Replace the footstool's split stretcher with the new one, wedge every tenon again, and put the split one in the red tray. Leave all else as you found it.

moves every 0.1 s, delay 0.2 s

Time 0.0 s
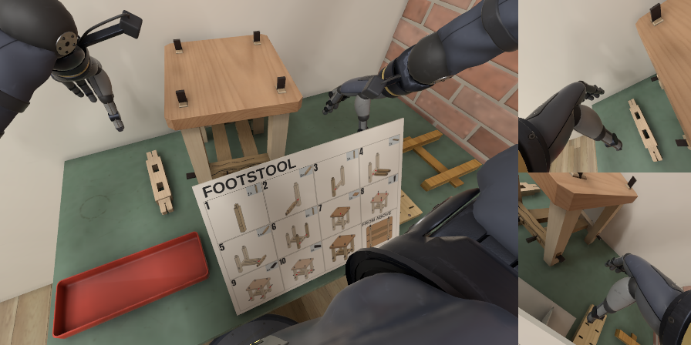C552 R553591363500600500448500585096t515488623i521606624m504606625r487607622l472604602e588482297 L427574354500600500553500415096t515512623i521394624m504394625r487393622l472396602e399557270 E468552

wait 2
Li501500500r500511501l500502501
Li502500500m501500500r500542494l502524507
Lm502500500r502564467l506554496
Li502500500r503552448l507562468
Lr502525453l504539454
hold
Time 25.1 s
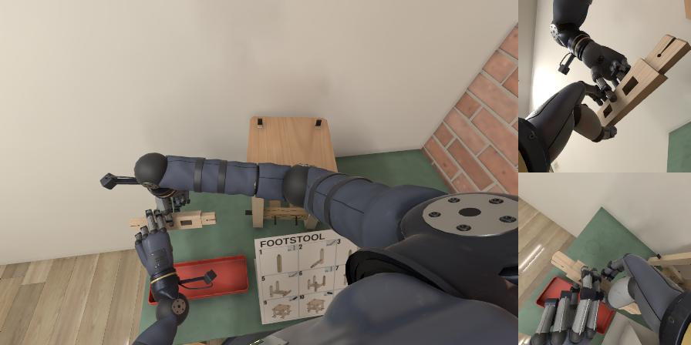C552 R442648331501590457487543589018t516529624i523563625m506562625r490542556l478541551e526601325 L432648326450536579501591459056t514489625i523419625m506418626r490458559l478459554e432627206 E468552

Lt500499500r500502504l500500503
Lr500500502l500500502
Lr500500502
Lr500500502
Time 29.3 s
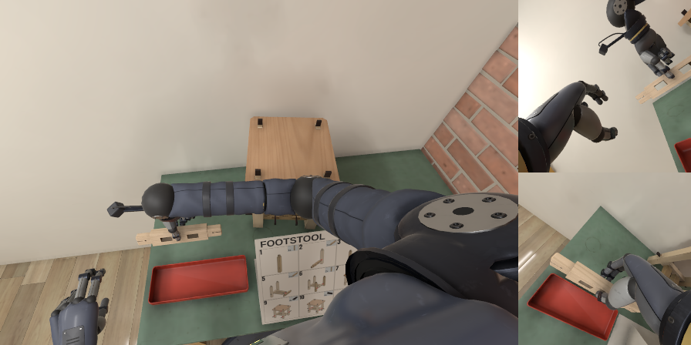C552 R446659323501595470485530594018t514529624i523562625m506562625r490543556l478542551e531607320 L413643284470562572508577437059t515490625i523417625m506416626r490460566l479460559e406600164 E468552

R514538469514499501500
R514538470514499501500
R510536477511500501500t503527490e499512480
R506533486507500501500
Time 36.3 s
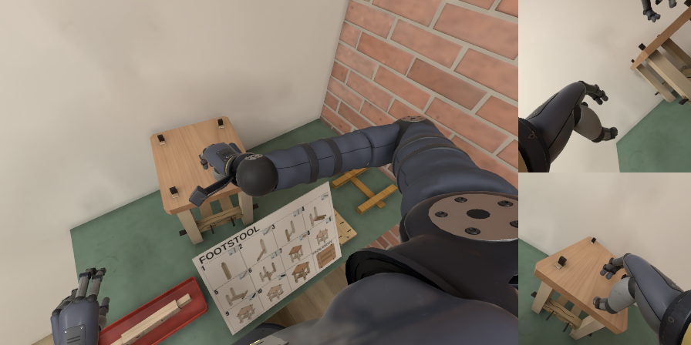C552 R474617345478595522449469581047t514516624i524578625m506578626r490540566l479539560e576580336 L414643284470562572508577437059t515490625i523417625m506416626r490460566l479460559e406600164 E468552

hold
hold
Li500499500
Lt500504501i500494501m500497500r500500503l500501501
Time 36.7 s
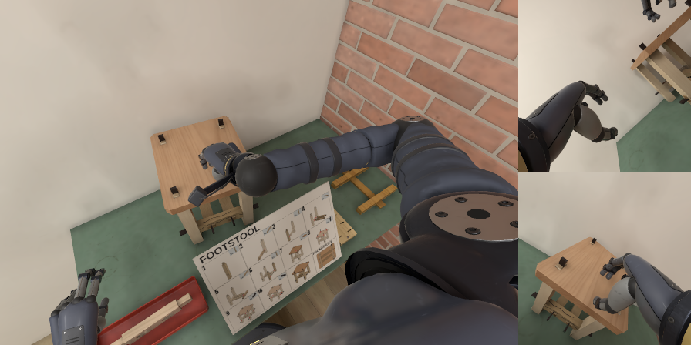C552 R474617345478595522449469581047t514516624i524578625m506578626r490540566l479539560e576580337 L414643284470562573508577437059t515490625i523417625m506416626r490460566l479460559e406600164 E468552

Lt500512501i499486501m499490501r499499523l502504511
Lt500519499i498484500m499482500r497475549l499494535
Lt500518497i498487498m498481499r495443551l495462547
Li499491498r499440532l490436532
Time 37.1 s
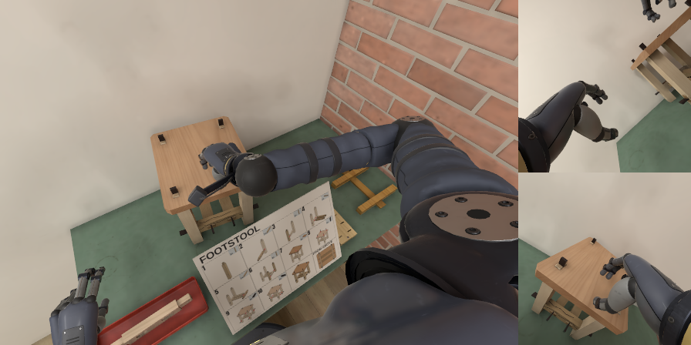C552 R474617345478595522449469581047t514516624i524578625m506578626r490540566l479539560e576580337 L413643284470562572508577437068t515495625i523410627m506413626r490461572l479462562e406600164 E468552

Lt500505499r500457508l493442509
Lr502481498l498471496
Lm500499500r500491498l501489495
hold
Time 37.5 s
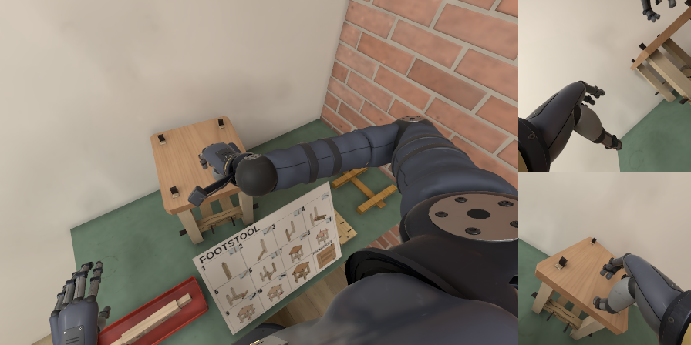C552 R474617345478595522449469581047t514516624i524578625m506578626r490540566l479539560e576580337 L413643284470562572508577437096t515512623i521397625m504394625r487402623l471406608e406600164 E468552

Ri500501500
Rt500494501i499507501m500504500r500500503
Rt500484501i498516502m500513501r499499520l501498511
Rt501477499i497524499m499522500r497522548l499508535
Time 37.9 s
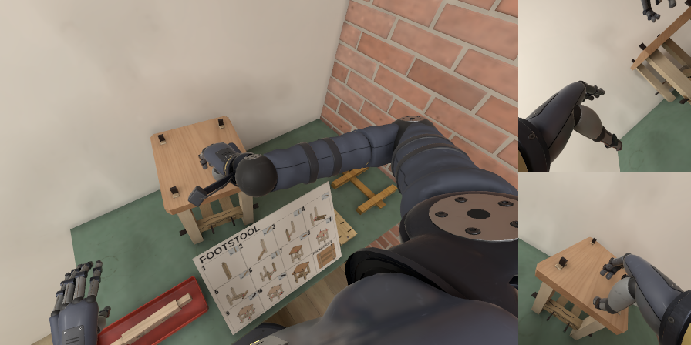C552 R474617345478595522449469581047t514516624i524578625m506578626r490540566l479539560e576580337 L413643284470562572508577437096t515512623i521396625m504394625r487393621l472396602e406600164 E468552

Rt501478498m498523500r497557551l495538547
Ri499512498m498516499r498561534l490563532
Rm499508499l493557508
Rr501520499l498532494
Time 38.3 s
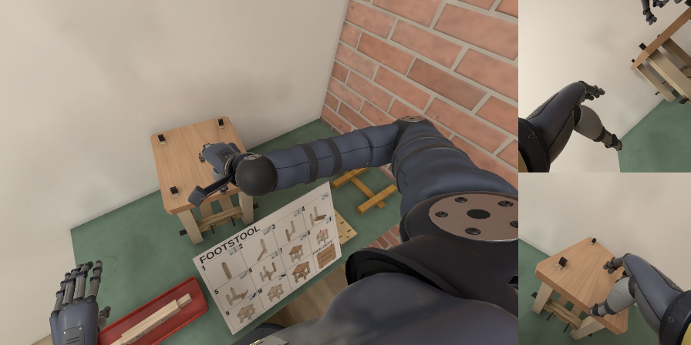C552 R474617345478595522449469581090t515494624i521600625m505598626r488558613l478546595e576580337 L413643284470562572508577437096t515512623i521396625m504394625r487393621l472396602e406600164 E468552

Rr500510498l501511495
R502498503498503501500t500511501i500493501m500493500r500495499l501491504 L501498506499498497500t500488501i500507500m500508500r500508500l500505503
R507495511494508503500t500516501i500488501m500488500r500490499l500491504 L502493519498494491500t500484501i500512500m500512500r500513500l500508504
R512493518491513505500i500490500m500488500r500489500l500490504 L503489530497491487500t500485501i500512500m500512500r500512500
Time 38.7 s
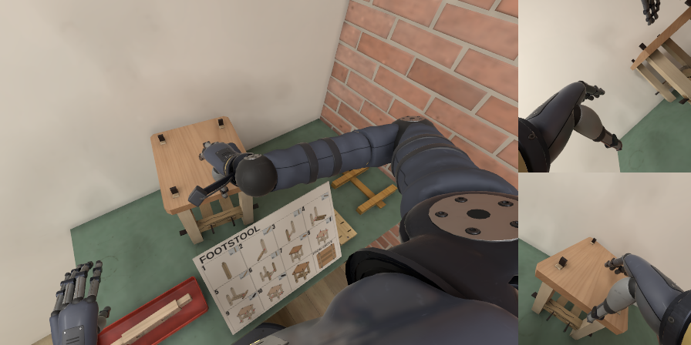C552 R474617345478595522449469581096t515488623i521604625m504606625r488604622l472602603e576580337 L413643284470562572508577437096t515512623i521396625m504394625r487393621l472396602e406600164 E468552

R514493521489515506500t500511500m500488500r500489500l500495502 L505487534496490485500t500488500i500511500m500512500r500512500l500508504
R514493520489515506500i500494499m500488500r500489500l500495501 L505487534496490484500t500494500i500506500m500512500r500512500l500507503e507523532
R513492520490514505500t500505500i500501500m500499500r500496500l500501500 L505488533496490484500t500495500i500506500m500505500r500505500l500510503
R512492519490514505500t500516499i500494500m500499499r500498500l500500499 L504489531496490485500i500504500m500505500r500505500
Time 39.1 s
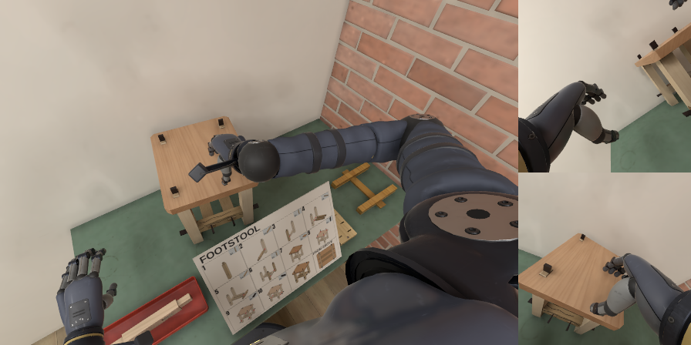C552 R478615351475596515465477591073t515505624i521592626m504593625r488592622l473589609e579578336 L415640295474570567528572436072t515495624i521410625m504407625r487407621l472404607e412609171 E468552

R512494519489514505500t500502500m500497500r500498500l500499499 L504489530496490484500t500494500m500501500r500502500
R512496517489514506500i500497500m500495500 L504490527495490484500t500499500m500502500
R512497516490515506500t500495500m500499500l500499500 L503492523495491485500t500495500i500504500m500502500
R511500515490515505500t500497500i500498500m500498500e504495500 L502494517496490485500t500502500i500501500m500501500
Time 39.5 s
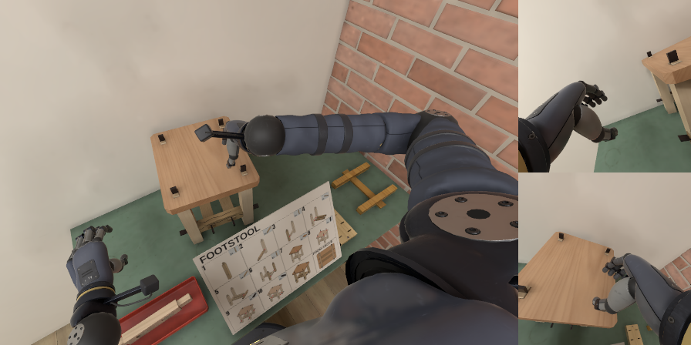C552 R484611360468595504489492599056t515515624i521586626m504586625r488585622l473586609e584575335 L417635310483580558556556439058t515488624i521416625m504415625r487416621l472414610e416619191 E468552

R510502513489514505500m500499500 L501495511496490485500m500501500
R509503512489514505500 L500497508496490484500i500498500e509506524
R509503511490515505500 L499497507496490485500e508505523
R509503512490515505500i500499500 L500497507496490485500e510504523
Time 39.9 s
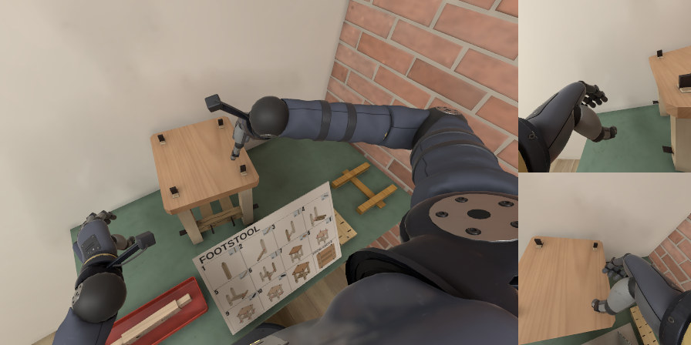C552 R488611365462592498508506599059t515511624i521585626m504584625r488584622l473586609e585573335 L418633315493585552573540444056t515488624i521418625m504416625r487416621l472414610e420623201 E468552

R509504512490514505500 L500498507496490485500
R510504512490514506500 L500498507496490485500
R510504512489514506500 L500498506496490484500
R508503512489514505500 L500497506496490484500e506500524
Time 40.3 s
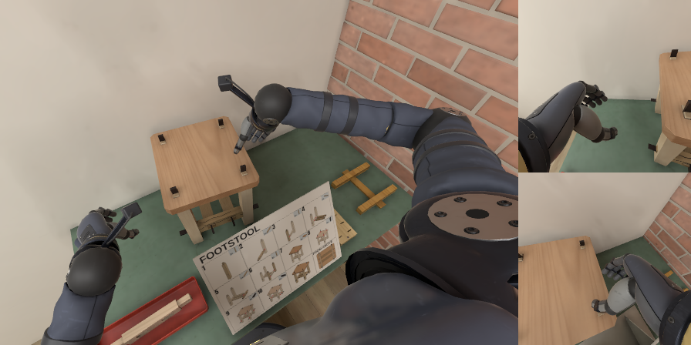C552 R491613370454588493529522593058t515510624i521583626m504584625r488584622l473586609e586573335 L419632318506588546587518455058t515490624i521417625m504417625r487416621l472414610e424624210 E468552

R506505511490514505500 L500498506495490485500e496496523
R503506512490515505500 L500498507496490485500e492493523
R498509513489515505500 L500498508496490485500e489491521
R493511513489514505500 L501497512496490485500e486489524
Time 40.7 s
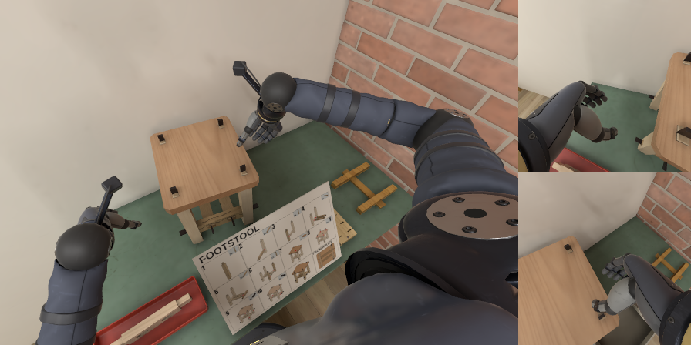C552 R494614375445583491544539581058t515510624i521583626m504584625r488584622l473586609e586574334 L419631321520588543595494468058t515490624i521417625m504417625r487416621l472414610e426624220 E468552

R488513513490514505500 L503496519495490484500e485486530
R486515514490515505500 L507495529495490484500e486481538
R484515515490515506500 L511493541496490485500e487475546
R487513513492512505500 L513491548496490485500e490470550
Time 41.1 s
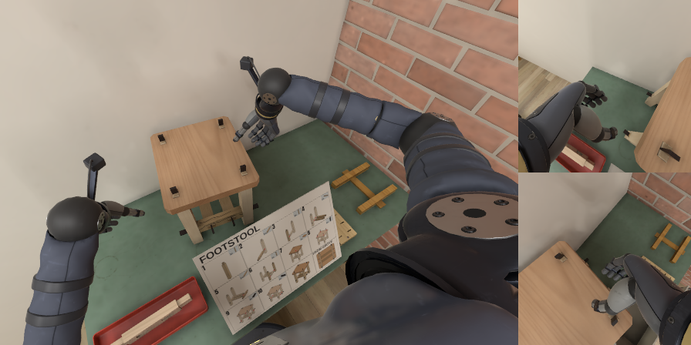C552 R492619380436577491556554562058t515510624i521583626m504584625r488584622l473586609e581577336 L421630327533585542594471483058t515490624i521417625m504417625r487416621l472414610e421620231 E468552

L513490551496490485500e492465550
R499501501 L514490551496490485500e495461548
R500499499500500500500 L514490550496490484500e503461546
L511492540498492487500e510470536
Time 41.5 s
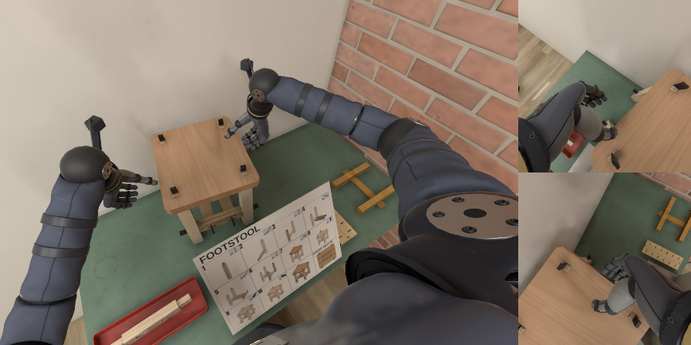C552 R487624385430571493561564545058t515510624i521583626m504584625r488584622l473586609e574581336 L427627346546578542586450500058t515490624i521417625m504417625r487416621l472414610e417607251 E468552

L506496521499496494500
hold
hold
hold
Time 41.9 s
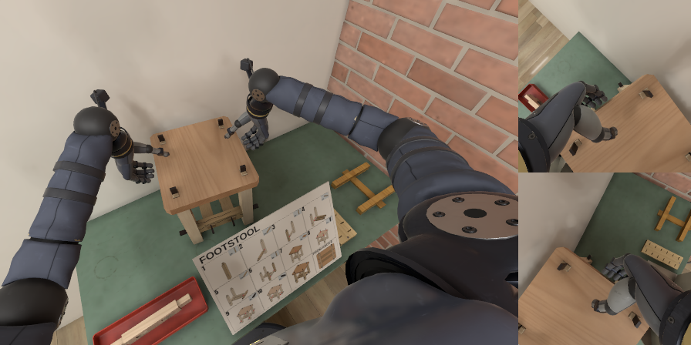C552 R486624385430571493561565545058t515510624i521583626m504584625r488584622l473586609e574581336 L431623362554572544576436512058t515490624i521417625m504417625r487416621l472414610e419595266 E468552

hold
hold
R501500501 L501500501
L501499501
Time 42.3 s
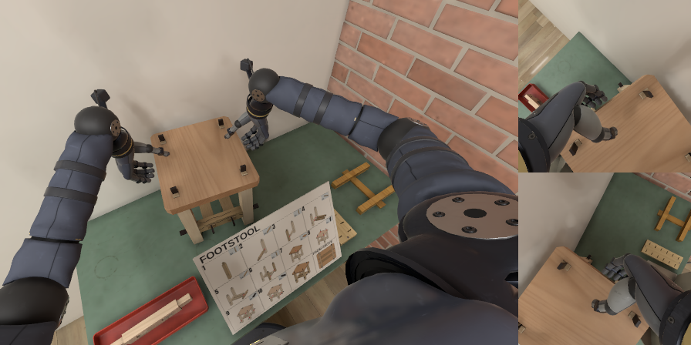C552 R486623385430571493561564545058t515510624i521583626m504584625r488584622l473586609e574581337 L431623362554572545576436511058t515490624i521417625m504417625r487416621l472414610e419595266 E468552

hold
hold
hold
R500507500 L500508500
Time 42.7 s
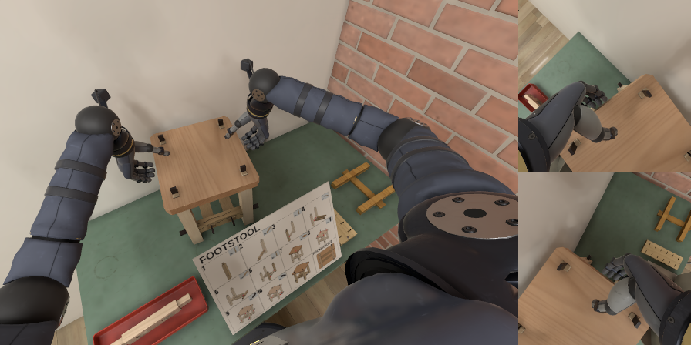C552 R486623385430571493561565545058t515510624i521583626m504584625r488584622l473586609e574581337 L431623362554572545576436511058t515490624i521417625m504417625r487416621l472414610e419595266 E468552

R500514500 L501515500500500499500
R499517499 L501517500
R497514499501500500500 L502514500
R496511498 L503512501
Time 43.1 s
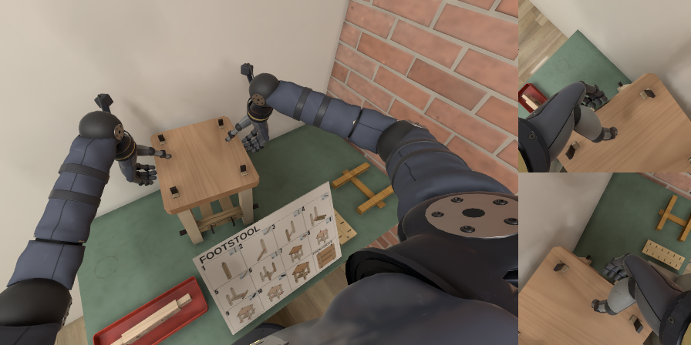C552 R486627385430571493561564545058t515510624i521583626m504584625r488584622l473586609e574582336 L432627362554571544575435511058t515490624i521417625m504417625r487416621l472414610e420596266 E468552

R495507498 L505509502
R494504497 L507505502
R493502496 L508502503e499497502
R495501497
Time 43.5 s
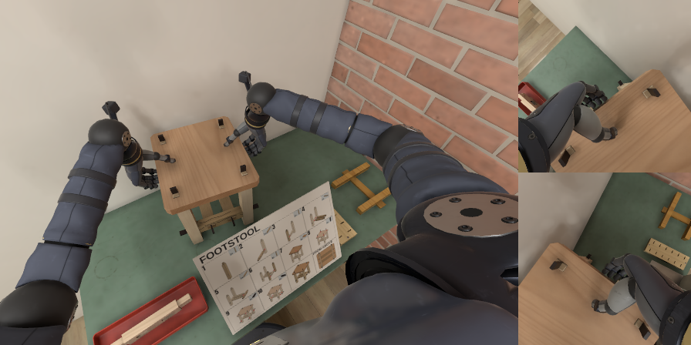C552 R485632385430571494562564546058t515510624i521583626m504584625r488584622l473586609e572584336 L433632363554571544575435511058t515490624i521417625m504417625r487416621l472414610e422597265 E468552

hold
R499499500
hold
hold
hold
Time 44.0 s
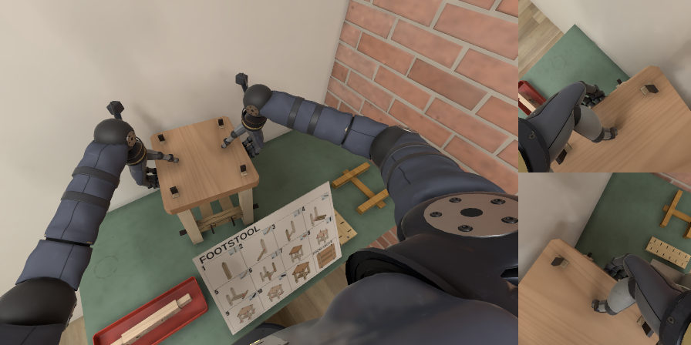C552 R483632384430572494562564546059t515510624i521584626m504584625r488584622l473586609e571585336 L435632364554571545575435511058t515490624i521416625m504417625r487416621l472414610e421596266 E468552

Li500501500
R499499499
Li499501500
Ri500498499
hold
Li500501500
Rt500505500i500500501m500495500r500495500l500495500 Lt500495500m500505500r500505500l500504500
Ri500500501 Li501500500
Rm500495500r500495500l500495500 Lt500495500m500505500r500505500
Rt500504500i500500499m500495500r500495500l500495500 Lt500496500m500505500r500505500l500503500
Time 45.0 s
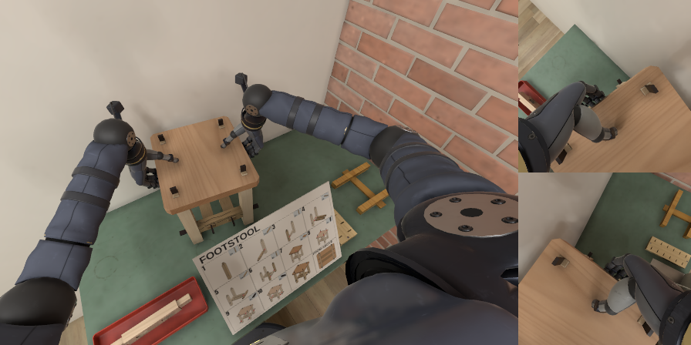C552 R483632383430571493562564546058t515511624i521585625m504583625r488583622l473585609e571585336 L435632364554571544575435511057t515489624i520417625m504417625r487417621l472415610e421596266 E468552

Rt500504500i500501500m500495500r500495500l500495500 Lt500496500m500505500r500505500l500503500
Rm500495500r500495500l500495500 Lt500496500m500505500r500505500l500503500
Rt500504500m500495500r500495500l500495500 Lt500496500m500505500r500505500l500503500
Rt499504500m499500500r500495500l500501500 Lt500496500m500505500r500505500l501504500
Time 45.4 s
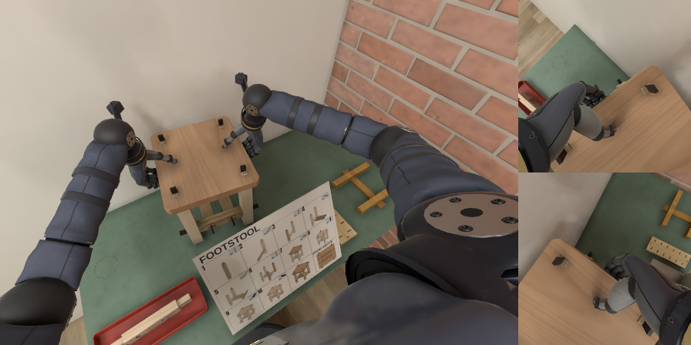C552 R483632384430571494562564546049t515517624i521586625m504576625r488576622l473578609e571585336 L435632364554571544575435511048t515483624i521416625m504424625r487424621l472420610e421596266 E468552

Rm500501500r500495500l500501500 Lt500501500m500505500r500505500
Rt500499500m500499500r500498500l500501500 Lt500494499i500504500m500502499r500499500l500503500
Rt501512498i500494500m500495499r500504500l500499500 Lt501481495i499511499m500504498
Rt502525493i500486499m500491498l500498500 Lt503468490i499517498m500507497
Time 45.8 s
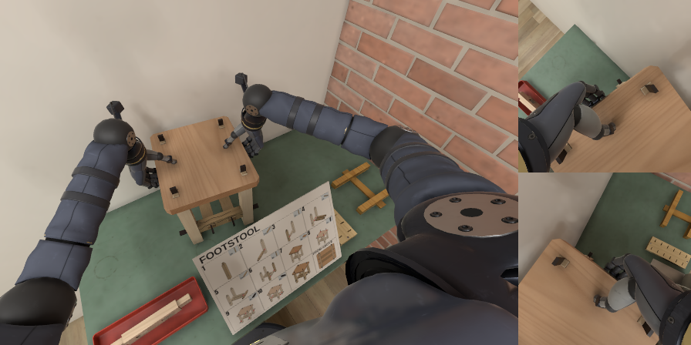C552 R483632384430571494561564546045t515520625i521587626m504575626r488571622l472577609e571585336 L435632364554571545575435511044t515482625i521416625m504429626r487430622l473424610e421596266 E468552

Rt503534488i500481498m500489496r500502499l500497500 Lt503466489i499518498m500509497
Rt502531489 Lt502467489i500520497m500512496r500502500l501502500
Rt502532489i500481498m501486496r500495499l501496500
Rt501531489 Lm501512496
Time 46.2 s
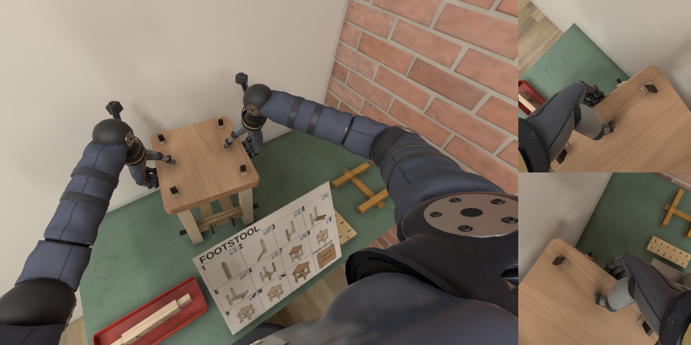C552 R483632384430571493561565546039t516525624i521584625m503573625r488574621l472577609e571585336 L435632364555570545575434511038t516477624i520419625m504429625r487428622l472425610e421596266 E468552

Ri500481498 L501500500
Rt501532488
hold
R500498499 L501498500
R500494499 L501495500
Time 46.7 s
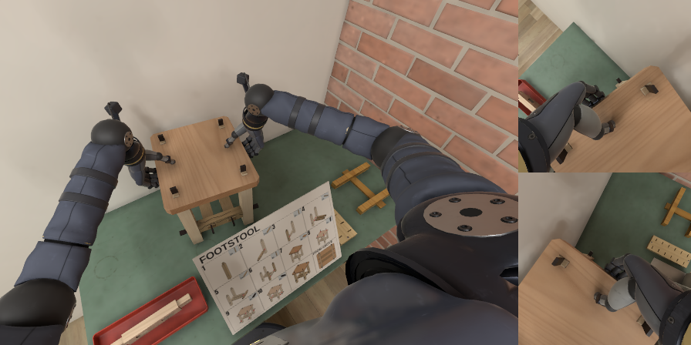C552 R483632384429570493560566545037t517525624i521582625m504572626r487571621l473576609e572585335 L435632364556570545574434511037t516477624i521420625m504430625r487430621l472425610e421597265 E468552

R499491499 L501491500t500468488
R499488499 L501488500t500468489r500505499
R500487499t500530489r500496499 L501487499
R500486499 L501485499
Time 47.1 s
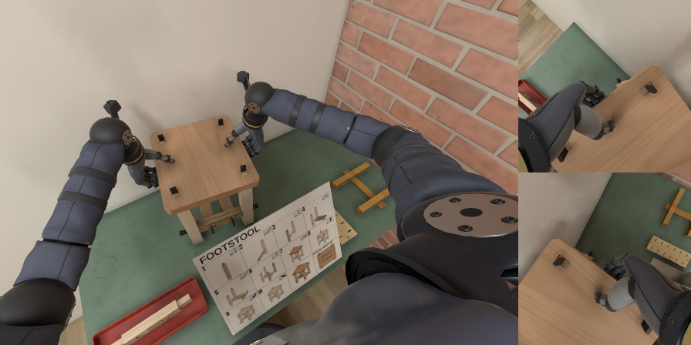C552 R483630383429570492560566545036t516526624i521582625m504572626r487572621l472577609e572584335 L435631363556570544574433511037t516476624i521419625m504429626r487429622l472424610e421596265 E468552

R499488498 L501488499
hold
L501492499500500503500
hold
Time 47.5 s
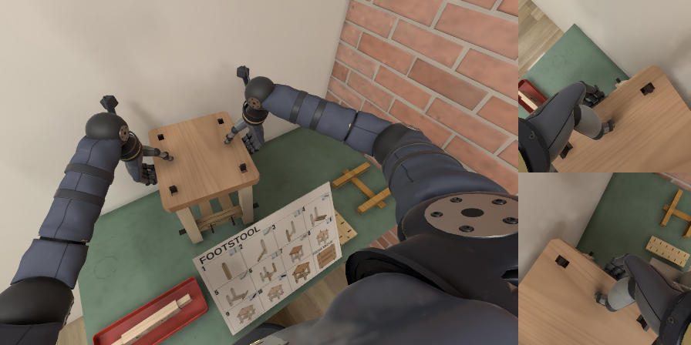C552 R483627383429570493560566545036t516526624i521582625m504572626r487572621l472577609e572583335 L435628363556569545574433511036t516476624i521419625m504429626r487430622l472424610e421596265 E468552

R500495498
hold
R500497498 L501494498
R500499498 L501497498t500470489m501513495r501505499l501502500
R500501498t499529490r501496499 L501500499
R500503498 L501501499
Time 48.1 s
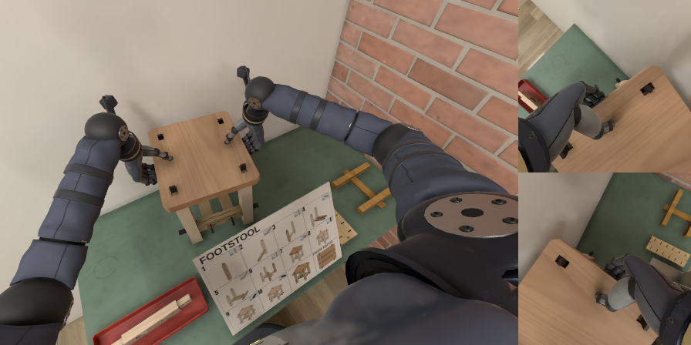C552 R483627383429570493560566545036t516526624i521582625m504572626r487572621l472577609e572584335 L435628363556569545573433511036t516475624i521419625m504429626r487430622l472424610e421596265 E468552

R499502499 L501501499
hold
hold
R500502498 L501500499t499471490r500504499
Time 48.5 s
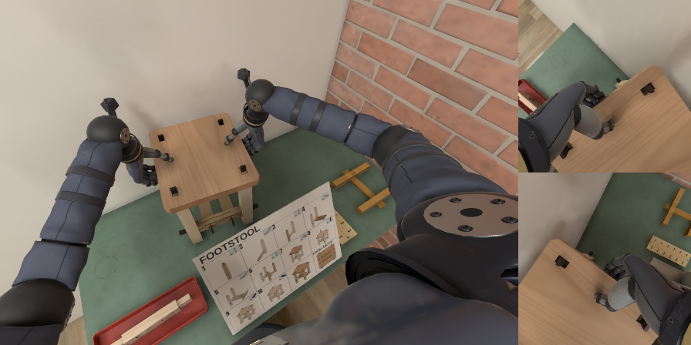C552 R483629384428569493560566545036t516526624i521582625m504572626r487572621l472576609e572584335 L435629364556569546573433510036t516475624i521419625m504429626r487430622l472424610e421596265 E468552

R500504498e496498503 L501502499
R499506498 L501505499
R499506499 L501505499
R499505498 L502504499
R500505498 L502504499
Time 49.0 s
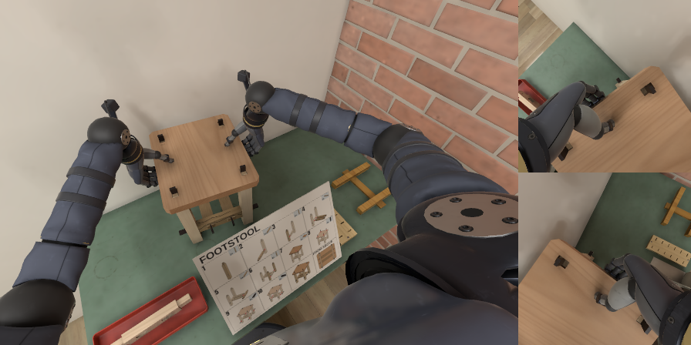C552 R483630384428569493560566545036t516526624i521582625m504571626r487571621l472576609e572584336 L435630364556569546573433511036t516475624i521419625m504429626r487430622l472424610e421597265 E468552

Rt497530489l502496500
Lt497471490m500513495r501502499
hold
hold
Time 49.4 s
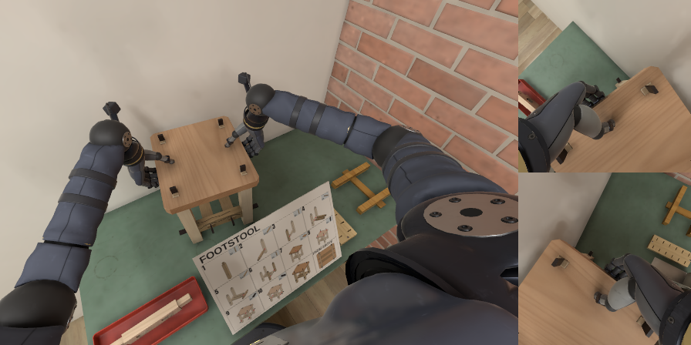C552 R483632384428569493560567545036t517525624i521582625m504571626r488571621l473575609e572585336 L435632364557569546573433510036t517475624i521419625m504430626r487431622l473424610e421597265 E468552

Rt497523493i500487499m501491497r500499500l501498500 L503503499t497477493i500515498m501510496
Rt499508498i500496500m500497499l500499500 Lt499492498i500505500m500503499r500501500l500501500
Rt500499500i500501500m500501500r500501500l500501500 Lt500501500i500499500m500499500r500499500l500499500
Rt500498500i500502500m500502500r500502500l500502500 Lt500502500i500498500m500498500r500498500l500497500
Rt499496500i500503500m500503500r500504500l500503500 L502503499t500503500i500497500m500497500r500496500
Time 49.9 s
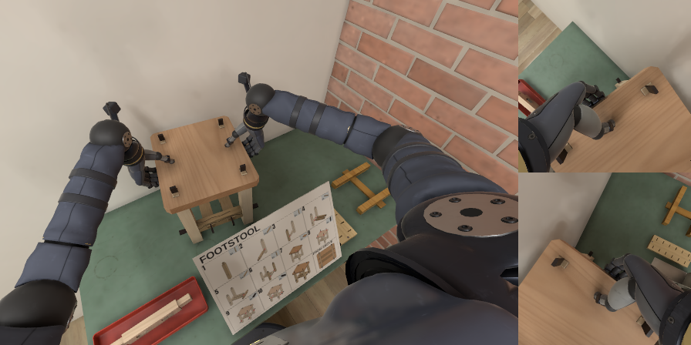C552 R483632384429570493560566545038t517525624i521583626m504572626r487571621l473576609e572584336 L435632364556569546574433510037t517476624i521418625m504429626r488430621l473424610e421597265 E468552

Rt499496500i500504500m500504500r500505500l500505500 Lt499504500i500497500m500496500r500495500l500495500
Rt498486500i500509500m500511499r500510500l501507500 Lt498514500i500490500m500488499r500488500l500490500
Rt497485500i500505500r500509500l500505500 Lt497515500i500493500m500490499l500493500
Rt497487500i500501500m500506499l500504500 L500501500t497514500i500498500
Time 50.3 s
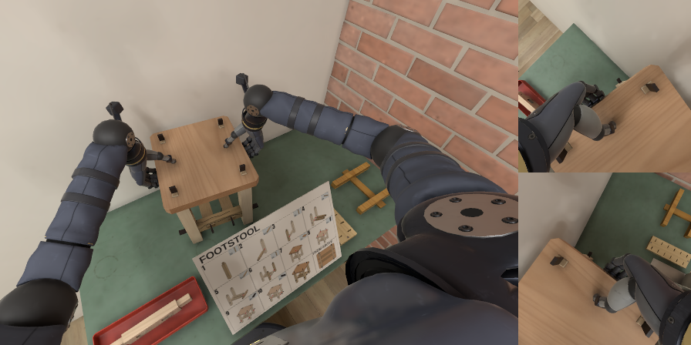C552 R483632384430571493561565546046t517520624i521586626m504576626r487576621l473580609e571585336 L435632364555570545575435511045t517480624i521415625m504425626r488426621l472420610e421597266 E468552

Rt499497501i500495500l499503500 Lt499503500i500504500r500497500l500500499
Rt500502501i500494500 Lt500498500i500506500
Rt500504500i500494500l500501500 Lt500496500i500506500
hold
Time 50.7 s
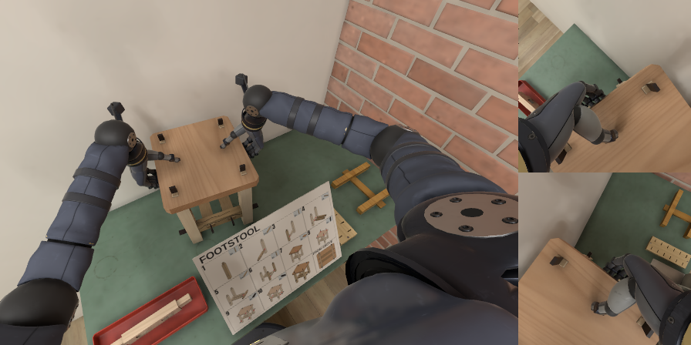C552 R483632384430571494562564546064t515507624i521588626m504583625r487583621l472586609e571585336 L435633364554571545575435511065t515494624i521411625m504416625r488417621l472414609e422597266 E468552

hold
hold
R504498502t500502500i500498500m500498500r500499500l500498500 L496498498t500499500r500502500l500502500
R507496504t500506500 L492496497500500501500t500493500i500503500m500502500
R508493504t500502500 L491493497t500497500
